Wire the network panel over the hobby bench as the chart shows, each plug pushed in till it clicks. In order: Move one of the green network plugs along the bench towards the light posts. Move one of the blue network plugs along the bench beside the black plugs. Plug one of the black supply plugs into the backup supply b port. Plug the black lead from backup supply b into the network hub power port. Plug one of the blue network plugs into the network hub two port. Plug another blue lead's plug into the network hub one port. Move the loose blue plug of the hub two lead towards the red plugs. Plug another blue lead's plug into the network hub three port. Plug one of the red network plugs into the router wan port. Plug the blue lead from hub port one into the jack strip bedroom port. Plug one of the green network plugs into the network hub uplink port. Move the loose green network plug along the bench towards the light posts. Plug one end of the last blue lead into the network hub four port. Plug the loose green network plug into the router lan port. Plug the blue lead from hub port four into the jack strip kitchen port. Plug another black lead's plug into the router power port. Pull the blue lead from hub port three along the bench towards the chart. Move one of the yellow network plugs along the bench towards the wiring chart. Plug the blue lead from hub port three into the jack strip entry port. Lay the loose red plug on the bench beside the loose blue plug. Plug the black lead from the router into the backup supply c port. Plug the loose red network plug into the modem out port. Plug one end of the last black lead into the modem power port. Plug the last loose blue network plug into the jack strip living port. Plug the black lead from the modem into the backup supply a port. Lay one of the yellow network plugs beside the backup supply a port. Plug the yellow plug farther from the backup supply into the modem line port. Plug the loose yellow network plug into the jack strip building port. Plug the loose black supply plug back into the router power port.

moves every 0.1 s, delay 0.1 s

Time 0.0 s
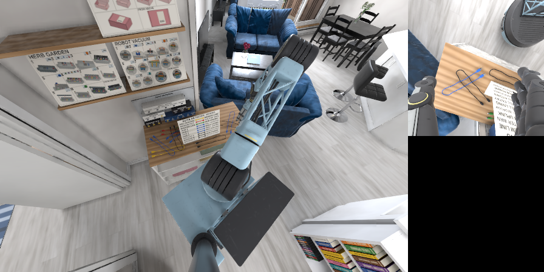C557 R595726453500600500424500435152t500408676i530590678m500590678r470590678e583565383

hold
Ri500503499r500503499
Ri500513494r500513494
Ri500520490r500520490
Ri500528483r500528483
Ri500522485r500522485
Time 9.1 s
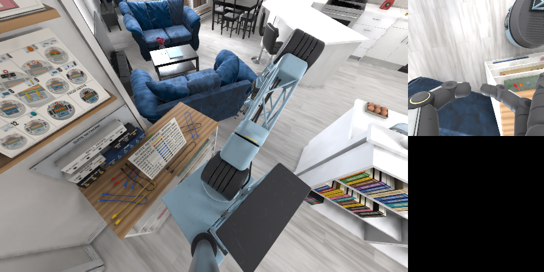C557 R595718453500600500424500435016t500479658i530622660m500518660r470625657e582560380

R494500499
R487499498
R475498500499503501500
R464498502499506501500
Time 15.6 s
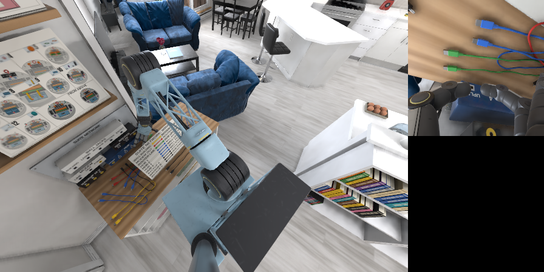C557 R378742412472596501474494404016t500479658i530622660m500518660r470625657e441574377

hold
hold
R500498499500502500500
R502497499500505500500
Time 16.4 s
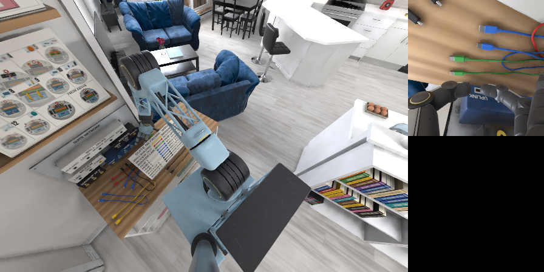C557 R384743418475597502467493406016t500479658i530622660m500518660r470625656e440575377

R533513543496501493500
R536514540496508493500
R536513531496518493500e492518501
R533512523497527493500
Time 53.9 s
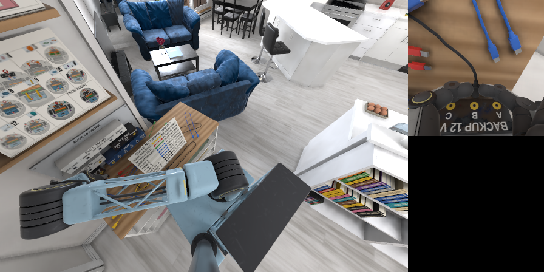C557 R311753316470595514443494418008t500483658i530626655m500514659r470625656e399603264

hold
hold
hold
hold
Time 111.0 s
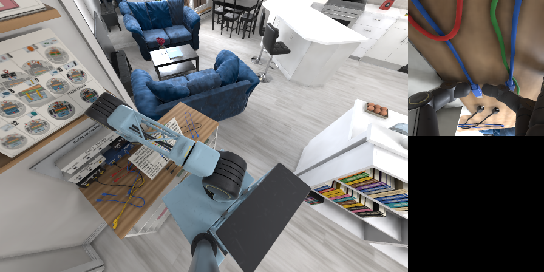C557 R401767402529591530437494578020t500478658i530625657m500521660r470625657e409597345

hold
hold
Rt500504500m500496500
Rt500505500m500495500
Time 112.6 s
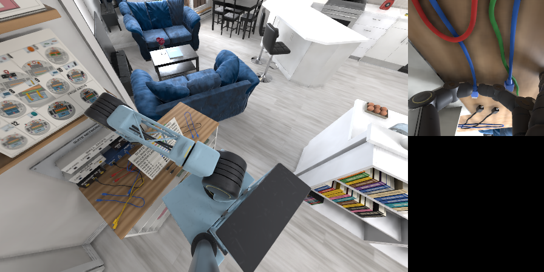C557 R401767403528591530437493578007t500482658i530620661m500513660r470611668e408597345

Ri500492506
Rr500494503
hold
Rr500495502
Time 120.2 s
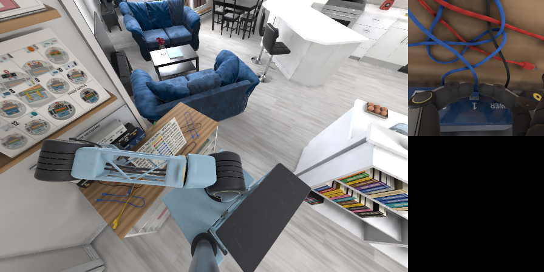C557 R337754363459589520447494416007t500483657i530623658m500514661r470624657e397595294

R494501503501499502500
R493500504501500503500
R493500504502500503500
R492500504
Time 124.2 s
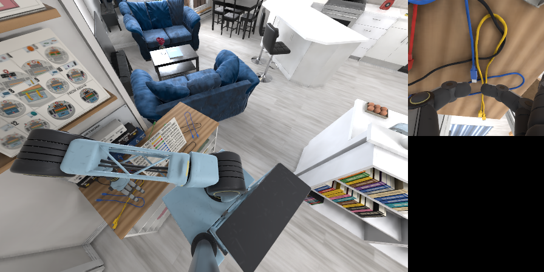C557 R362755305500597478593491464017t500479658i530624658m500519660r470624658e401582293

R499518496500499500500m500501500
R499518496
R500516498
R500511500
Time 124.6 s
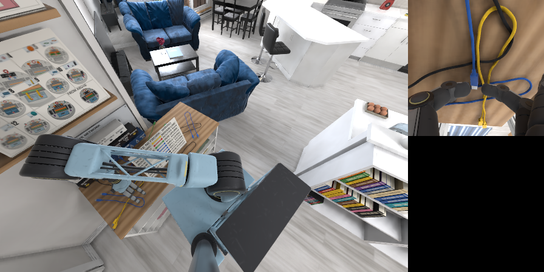C557 R362763304501597477593491465018t500478658i530624658m500520660r470624658e399589293

R500507500
R500503500
hold
hold
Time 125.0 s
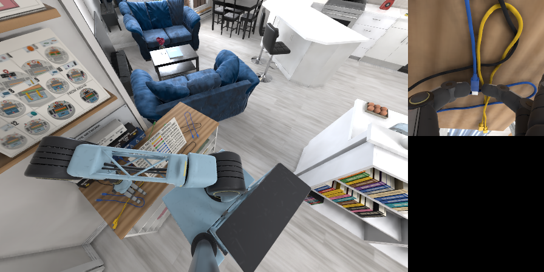C557 R362765303501597478593491465018t500478658i530624658m500520660r470624658e398591294

Rt500502500m500498500
R501500500t500505500m500495500
R501499500
Rt500504500m500495500
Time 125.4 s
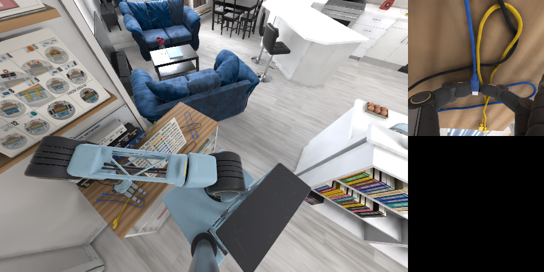C557 R362765303501597478593491465012t500481658i530624658m500517660r470624658e398591294

Rt500498500m500495500
Rt500500499m500498499
Rt500503498i500499501m500495497r500499501
R500498500i500496503r500496503
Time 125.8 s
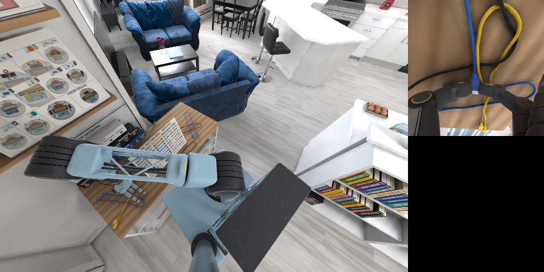C557 R362765303501597478593491465008t500482658i530623658m500513660r470624658e398590294

Ri500495504m500495498r500495505
Rt500504498i500494505m500494497r500494505
R501500500t500505498i500492506m500493497r500492506
Rt500506497i500492506r500492506
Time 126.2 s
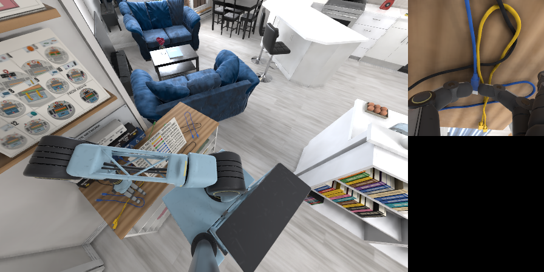C557 R362764303501597478593491465008t500482658i530616664m500513660r470616664e398590294

R500499500i500493505m500492496r500493505
R499496500t500507497i500493504m500490495r500493504
R497492501500501499500i500494504r500494504e502493500
R490489503498504499500t500508496i500494504m500489494r500494504e501496500
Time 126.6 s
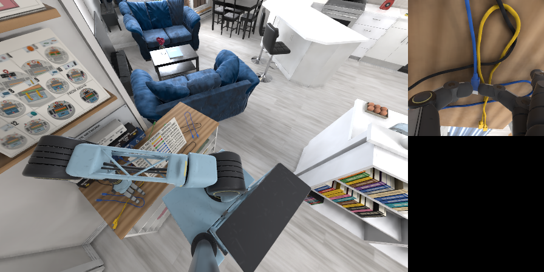C557 R362763303501597478593491465008t500482658i530607670m500513660r470607670e399589294

R481489505497507498500i500493504m500488494r500493504e499502499
R475494505497506497500i500495502r500496502e497511494
R473500505499504496500e495519491
R476507505500502497500i500496502r500497501
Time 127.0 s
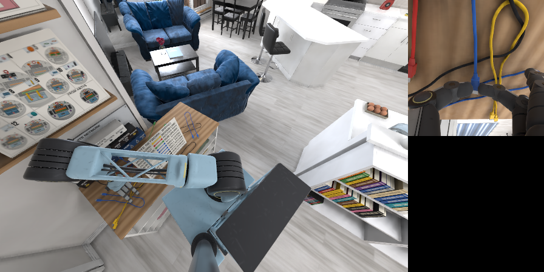C557 R352760305503597474589485457007t500482659i530601673m500513660r470602673e398593291

R481510505500501498500i500494503r500496502
R490511502500500499500
R496508501r500496502
R499504500
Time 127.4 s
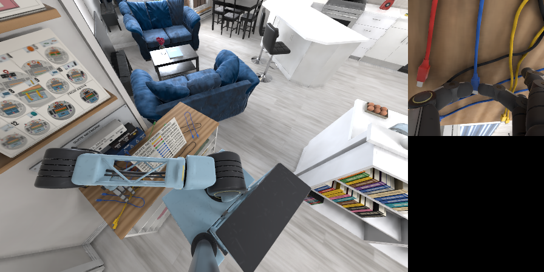C557 R347764307506596474589483457007t500482659i530595676m500513660r470598675e396601290

hold
hold
hold
Ri500502499m500489494r500501499
Rt500504497i500513493m500495496r500512493
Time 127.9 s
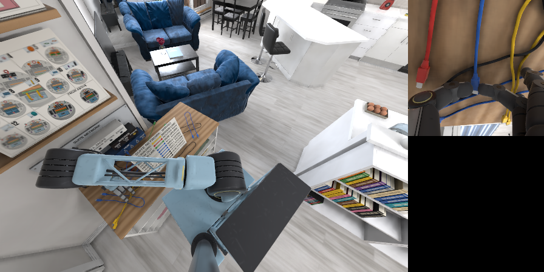C557 R347765307505597474589484457007t500482658i530595676m500513660r470596676e396601290

Rt500498499i500517491m500502499r500517491
Rt500496500i500521487m500506500r500522487
Rt500496500i500516489m500506501r500516488
Ri500511491r500512490
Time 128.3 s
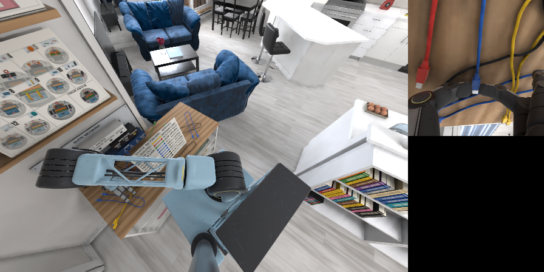C557 R347765307505597474589484457014t500480658i530617663m500518660r470617663e396601290

Ri500507493
Rr500507493
R500496500500501500500i500503497r500503497
R499488500500502500500i500503497
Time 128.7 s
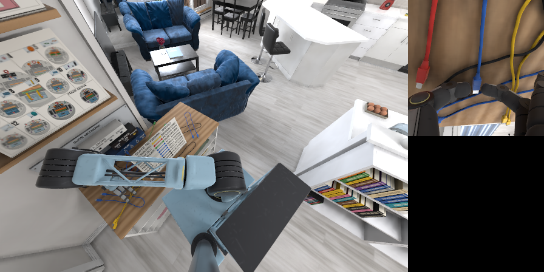C557 R347764307505597474588484456017t500479658i530619662m500519660r470622659e396600290

R496482498499508501500i500503497
R491481496498519502500i500506495r500504496
R488484495498528504500
R484488494498532505500i500507493
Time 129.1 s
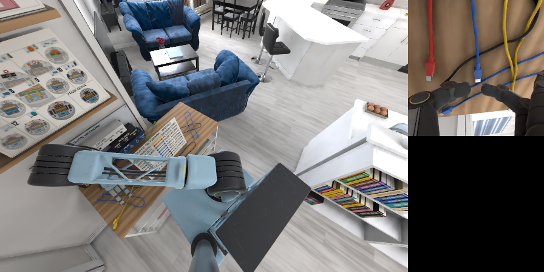C557 R344758305498596472578485440018t500478658i530620661m500519660r470622660e397595290

R482490494499533505500i500503497
R480493493500532506500i500502498
R479495492500532507500
R477497492501532507500i500504496e503490507
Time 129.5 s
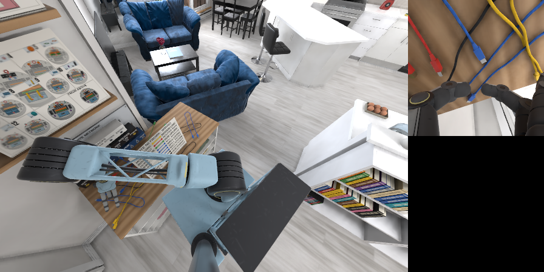C557 R334754302474594479536489407018t500478658i530622659m500519660r470622660e400586292

R478497493502528506500e502493511
R482499494502522505500e501498498
R484500495502517505500i500504496e499505472
R488501496502512504500e499508464
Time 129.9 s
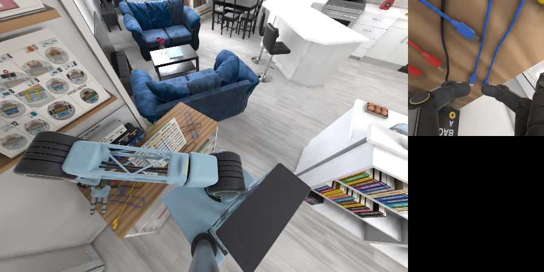C557 R325753300462592493502493400018t500478658i530622660m500519660r470622660e400586289

R491502496501508503500e499509471
R495502500501504502500e500505482
hold
R500499499500500501500
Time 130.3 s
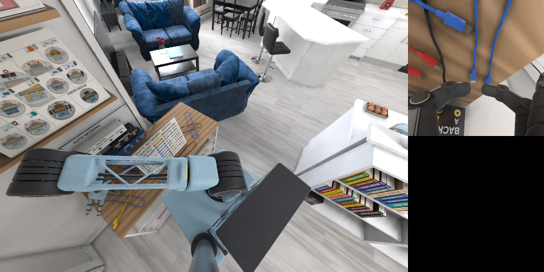C557 R323754300459591497494494400018t500478658i530622660m500519660r470622660e400587282

hold
R500500500
hold
hold
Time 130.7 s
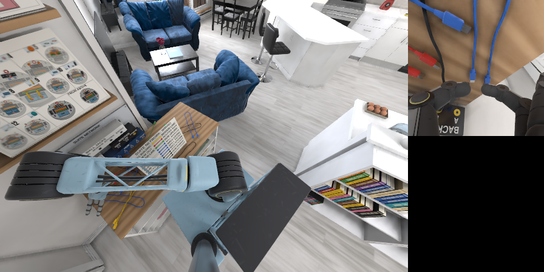C557 R323754299459591497494494400018t500478658i530622660m500519660r470622660e400588280

hold
R500500501
hold
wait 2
R499504500t500499500
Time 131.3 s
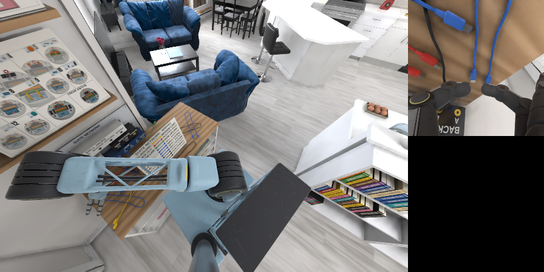C557 R323754299459591497494494400018t500478658i530622660m500519660r470622660e400588281

R498509501
R497516501
R497519501
R497519501500500500500
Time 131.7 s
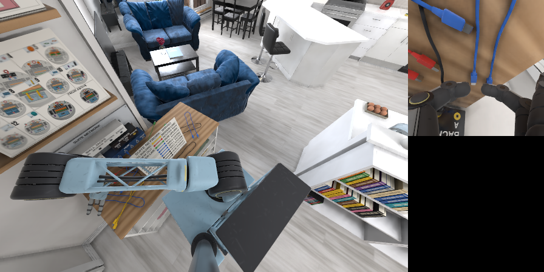C557 R322759300459591497494494400018t500478658i530622660m500519660r470622660e398594281

R498517501
R498512500500500500500
R500508500
R500505500
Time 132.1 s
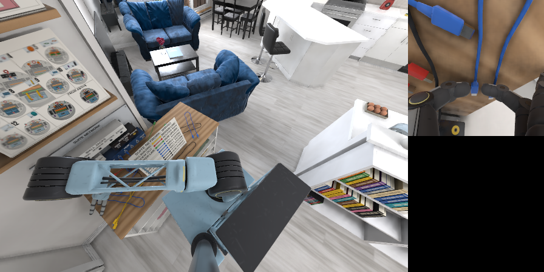C557 R321766300460591497494494400018t500478658i530622660m500519660r470622660e397599282

R500504500
Ri500505495
Ri500506495
hold
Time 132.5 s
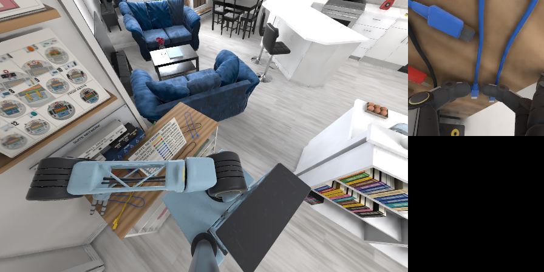C557 R320767300459591497494494400018t500478658i530623659m500519660r470622660e396600282

Ri500502497
Rt500501501i500499501m500498500r500503497
Rt500505501m500495500
R500502499m500495500
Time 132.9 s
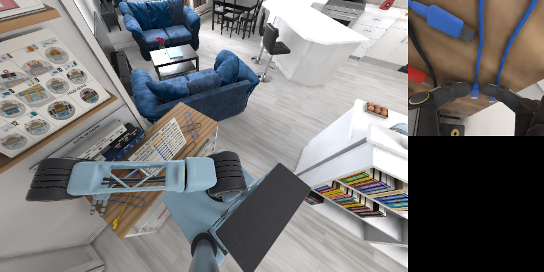C557 R320767300459591497494494400017t500478658i530626655m500519660r470621660e396600281

Rt500504500m500495499
R500501499t500503500m500494499
Rt500504498i500497502m500490495r500502498
R500502499t500511494i500494505m500481489r500499501
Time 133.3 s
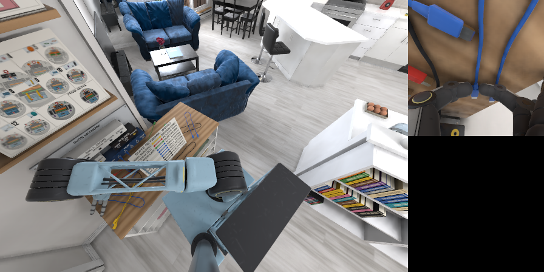C557 R320767300459591497494495400009t500482658i530625657m500514661r470621660e396600281

Rt500517490i500493506m500474482r500495504
R501501500i500492506r500493506
Rm500474482r500492506
Ri500492506m500473482r500493505
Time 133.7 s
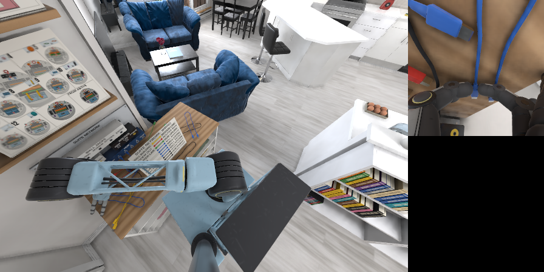C557 R320767300459591497494494400007t500483658i530621660m500513660r470615665e396600282

R500500501i500492506
R500497501r500499501
R500492501
R500486500t500518489i500492506m500473481
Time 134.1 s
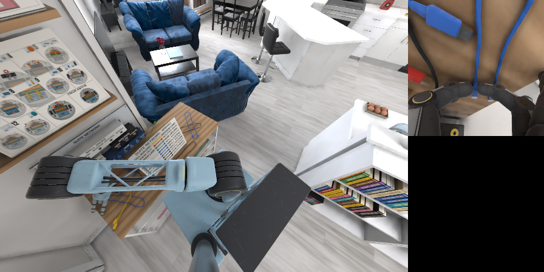C557 R321766300459591496494493400007t500483658i530618662m500513661r470607671e397599283

R500481500t500517490i500492505m500474483
R500479500t500513492i500492505m500479487r500498501
R500486501t500510495i500492505m500484491r500497502
Rt500509495i500492505m500485492
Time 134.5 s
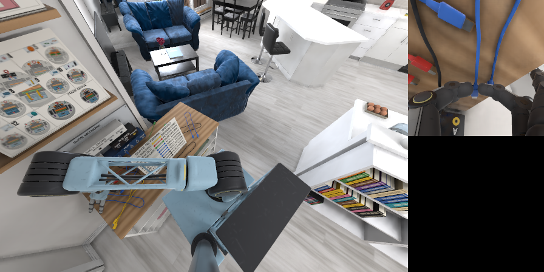C557 R320758300459591497494494400007t500483658i530607670m500513661r470607671e398591284

Ri500492504
Ri500491504r500501499
hold
hold
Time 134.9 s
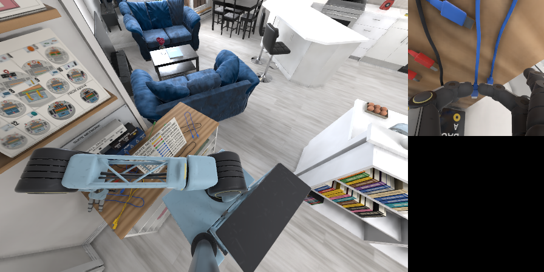C557 R320758300459591497494494400007t500483659i530597675m500513661r470606672e398591285

R500499499r500498501
hold
Rr500496502
hold
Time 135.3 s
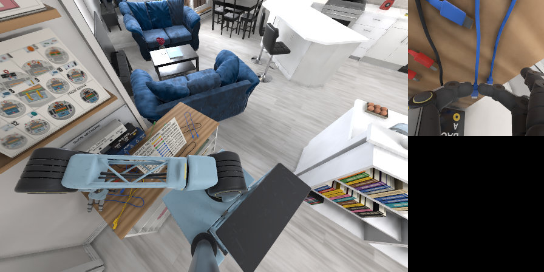C557 R320757300459591497494494400007t500483659i530595676m500513661r470603673e398591284

Rr500497501
Rr500496502
Ri500512494r500514491
Ri500516491
Ri500516491r500515490
Ri500515490r500513489
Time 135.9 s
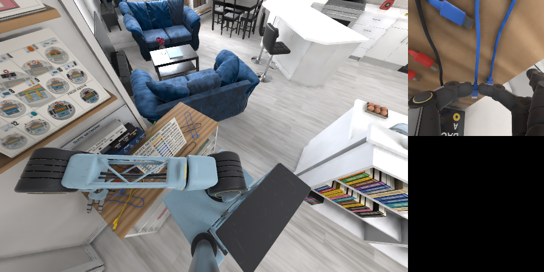C557 R320757300459591497494494400007t500483659i530609668m500513661r470615665e398591285

Ri500513491r500512490
Ri500511492
Ri500508493
Ri500505495
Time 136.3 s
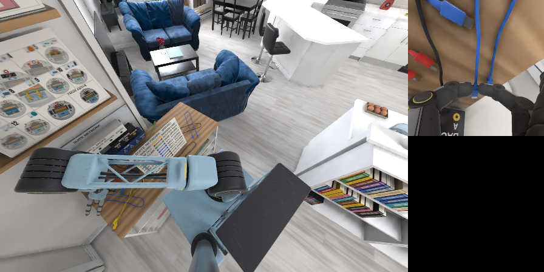C557 R320757300459591497494494400007t500483659i530623658m500513661r470627655e398591285

hold
hold
R502496500
R503491501500501500500
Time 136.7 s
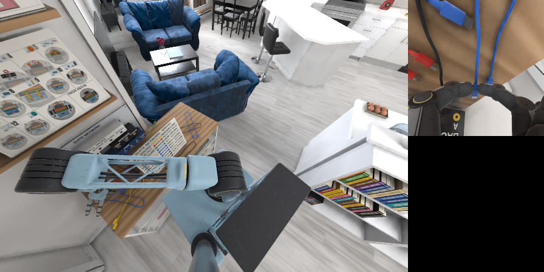C557 R321757300459591497494494400007t500483659i530626655m500513661r470627655e399591284

R505483504500502500500
R507477509500504501500
R511473517500508501500
R514472525500513500500
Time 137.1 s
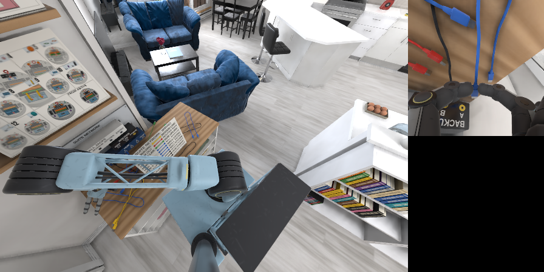C557 R324748304458591500487494401007t500483659i530626655m500513661r470627655e401582282

R516476532500517499500
R517482537500520499500
R518489538501523498500
R518494538501524498500
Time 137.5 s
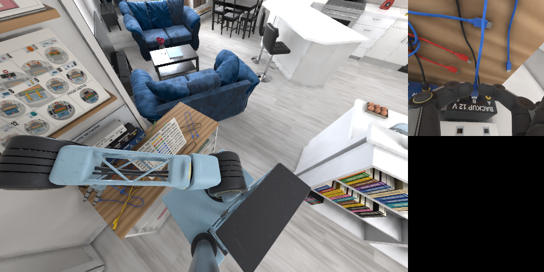C557 R331740319461591512459494409007t500483659i530626655m500513661r470627655e404574285

R519498539500524498500
R520500539499524498500
R521502538499522497500
R522504539499520497500
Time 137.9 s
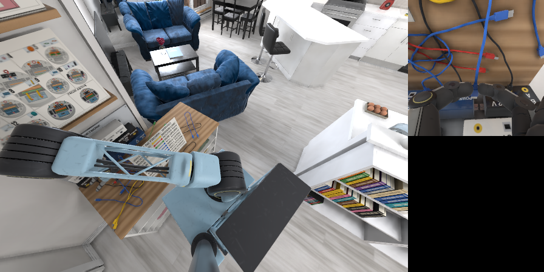C557 R340740336470593523430495429007t500483659i530626655m500513661r470627655e405572293

R523504540499517498500
R523505540499513498500
R522504541499507498500
R521503543498503498500
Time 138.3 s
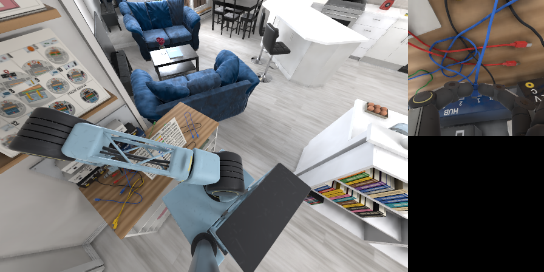C557 R350742354478594527417496444007t500483659i530626655m500513661r470627655e406572306

R521503543499498499500
R521503542499494500500
R520503541500489500500
R518504541501484501500
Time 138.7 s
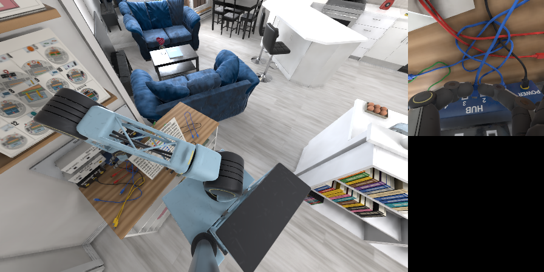C557 R359743372477594524422497438007t500483659i530626655m500513661r470627655e409572323

R511508535502481502500e499512515
R502512526502480503500e493520505
R495517516502485502500
R493519510501492502500
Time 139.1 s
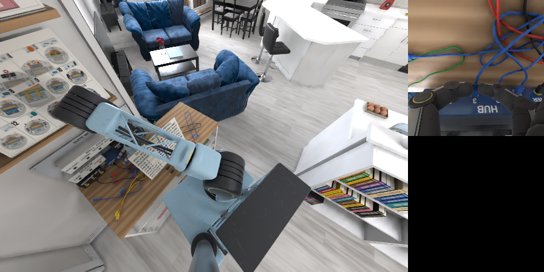C557 R361748384468593519441496419007t500483658i530626655m500513661r470627655e408579328

R494514505501497501500
R497509501
R498504500
hold
